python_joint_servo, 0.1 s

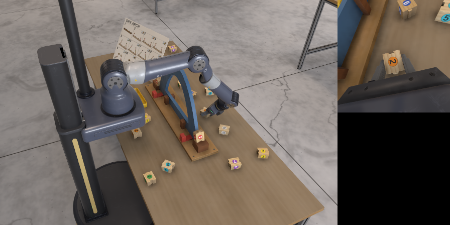R joints 10 90 47 33 73 35, 560 26 20, -29 58 -76, 89 45 0, 43. Torso joints 588. Base. Camera -152 -1073 1170, 30 68 -67, 92 -40 1
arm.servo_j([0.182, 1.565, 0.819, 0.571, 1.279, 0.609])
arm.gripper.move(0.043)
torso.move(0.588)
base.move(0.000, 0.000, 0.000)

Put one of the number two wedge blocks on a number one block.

arm.servo_j([0.180, 1.564, 0.820, 0.568, 1.278, 0.614])
arm.gripper.move(0.034)
